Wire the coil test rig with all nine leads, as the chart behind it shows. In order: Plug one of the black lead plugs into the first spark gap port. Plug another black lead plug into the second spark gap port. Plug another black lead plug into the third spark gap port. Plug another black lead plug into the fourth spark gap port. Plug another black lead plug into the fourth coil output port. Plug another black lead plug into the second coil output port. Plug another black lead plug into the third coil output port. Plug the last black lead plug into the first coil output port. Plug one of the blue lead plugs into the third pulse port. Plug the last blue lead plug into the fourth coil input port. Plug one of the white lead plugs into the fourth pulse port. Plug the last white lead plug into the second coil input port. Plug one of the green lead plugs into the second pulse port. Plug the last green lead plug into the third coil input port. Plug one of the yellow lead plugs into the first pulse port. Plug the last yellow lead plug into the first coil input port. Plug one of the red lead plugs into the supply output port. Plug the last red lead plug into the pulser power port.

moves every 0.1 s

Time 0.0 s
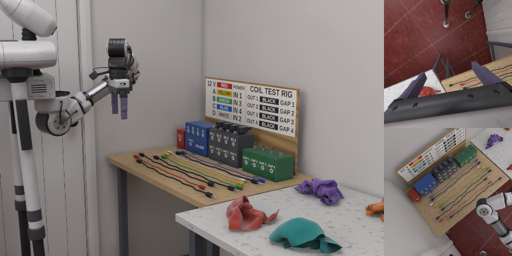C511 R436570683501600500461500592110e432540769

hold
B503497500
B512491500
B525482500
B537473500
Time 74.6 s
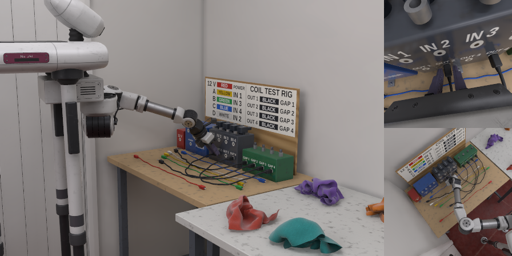C511 R527637828553577536556500417026e410569797

R500500500
R499499500
R494490497
R487480495500499500500
R482480496501493500500
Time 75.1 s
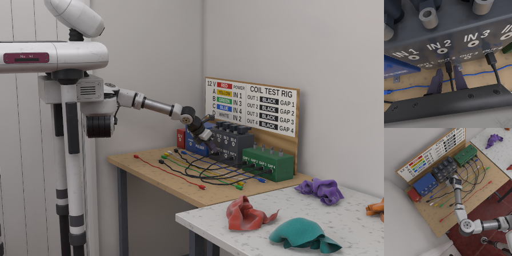C511 R523632827553577537557500418026e407566796

R479489498500486500500
R478496499500482500500e494491498
R476499499500481500500e495492498
R474500499500481500500
R474502499500480501500
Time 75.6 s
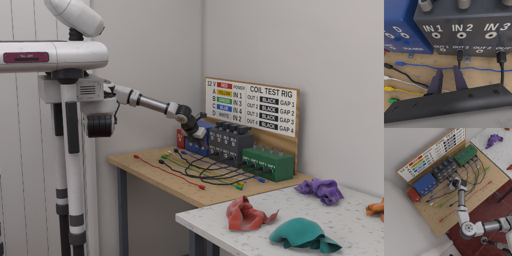C511 R511631826539576552580500440026e402562795

R474502499500480501500
R474503498501481500500
R472502498501481500500
R471502498500481501500
R472502498500481501500
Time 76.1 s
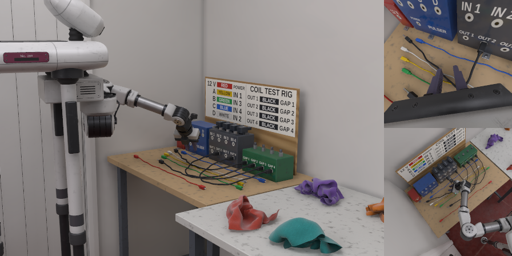C511 R497632825519576562596501470026e401561795

R472503498500480500500
R473503497500480500500e502496499
R473502497500481500500e501497499
R474501497500481501500
R473502497500481501500
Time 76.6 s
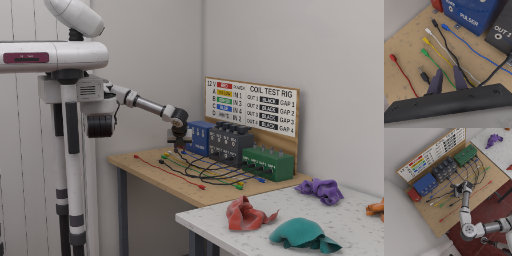C511 R483633823497576565600500504026e400560794

R473502496500481500500
R472502496500481500500
R471502496500480500500
R472502496500481501500
R475502496500483501500
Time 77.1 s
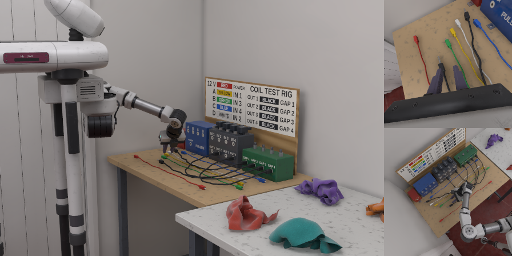C511 R469634821476576560593500537026e398562794

R480502497500486500500
R488501498500492500500
hold
hold
hold
hold
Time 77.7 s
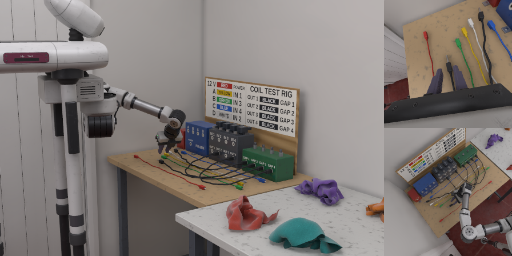C511 R465634820470576557589500546026e397563794

R497511505500498500500
R494521509500496500500
R493525509
R495521507500498500500
R496518505
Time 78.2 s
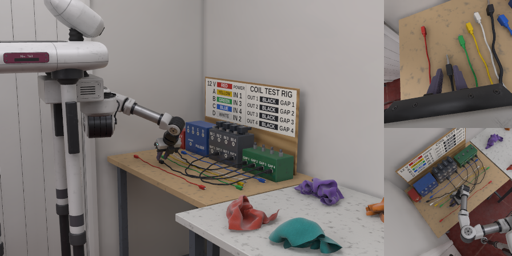C511 R462644824468576556587500550026e397568795

R498515504
R499510502
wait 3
R500500500500500500474
hold
hold
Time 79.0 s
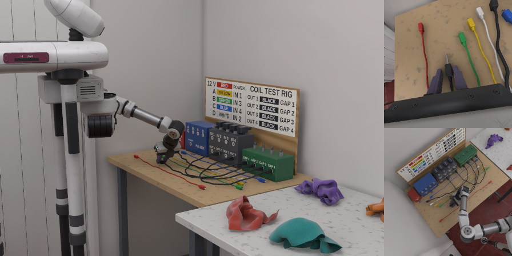C511 R462647825468576556587500550026e397570796

hold
hold
R500500500
R501494499
R503483498500501500500
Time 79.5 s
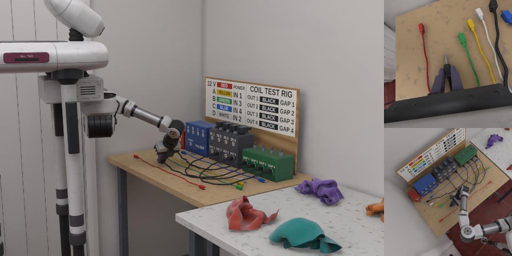C511 R462646824468576556587500550015e397570796

R508473497500505500500
R513469496500512500500
R519468496500517500500
R523466495500519500500
R526466494499520500500
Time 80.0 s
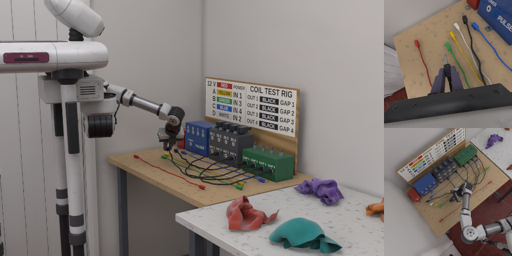C511 R471629822482576562596500527015e396560794

R527469494499520500500
R528475495500519499500
R529480494500519499500
R531485492500520500500
R532489491500520500500
